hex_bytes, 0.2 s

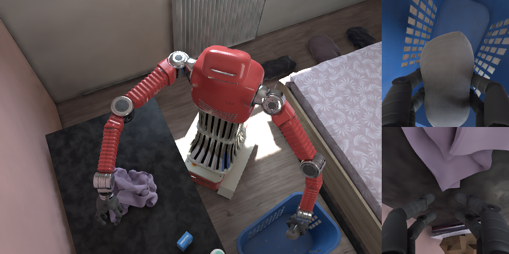R -340 1562 351, -1 88 -48, 100 0 -2, 35, tips 18 -26 147, 18 25 147, -18 25 147, -18 -25 147. L 644 2018 407, 9 99 -14, -78 16 61, 28, tips 18 24 145, 18 -20 145, -18 -20 145, -18 24 145. Camera 2355, 1 88 47, 100 -2 0

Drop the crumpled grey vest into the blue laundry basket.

8027FE81B800800800B97800800800800800800800800800800800800800800800800800800E5780882D81E8007CC82D8007BD83480083C837
